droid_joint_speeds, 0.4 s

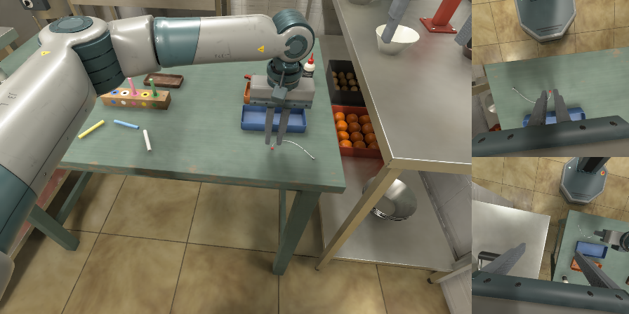R joints 123 42 -109 82 -67 98 -142, 645 -326 287, 0 0 -100, 0 100 0, 128. L joints 89 7 -90 87 -91 90 -102, 595 -65 44, 0 0 -100, 3 100 0, 17. Torso joints 648. Camera 133 2 519, 64 4 -77, 6 -100 0

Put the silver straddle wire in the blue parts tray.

[0.00, 0.00, 0.00, 0.00, 0.00, 0.00, 0.00, 0.00, -0.07, 0.00, -0.04, 0.00, -0.06, -0.06, 0.00, 0.87, 0.000]
